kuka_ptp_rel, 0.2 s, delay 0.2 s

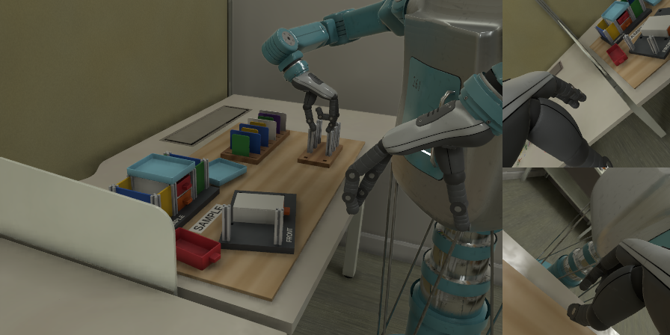R joints 47 72 -54 123 113 -92 -103, 263 -270 906, -3 11 -99, -85 52 8, 12, tips 15 28 124, 16 66 125, 6 44 74. L joints 52 119 -52 139 106 -36 -8, 329 362 1022, 0 0 -100, -87 50 0, 96, tips 15 12 123, 21 -106 124, 4 -106 125. Torso joints 296. Base. Camera 561 808 1278, -11 -91 -40, -99 11 2

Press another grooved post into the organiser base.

R: PTP_REL {A1 -3.65, A2 8.42, A3 -1.37, A4 -0.97, A5 1.28, A6 3.06, A7 -7.54}
R: GRIP(12.7)
